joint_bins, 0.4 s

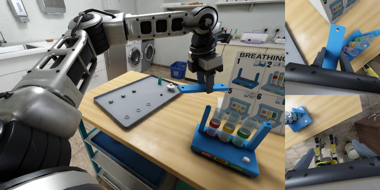R joints 155 35 -119 91 -40 104 -132, 360 -181 336, 0 0 -100, 1 -100 0, 110. L joints 119 43 -105 90 -72 75 8, 527 180 181, 27 -20 -94, -60 -80 -1, 39. Torso joints 284. Base. Head 46 32. Camera 103 64 379, 60 61 -53, 71 -70 0

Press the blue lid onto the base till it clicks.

128 128 128 128 128 128 128 255 116 95 150 111 154 135 55 62 128 128 128 128 128 128
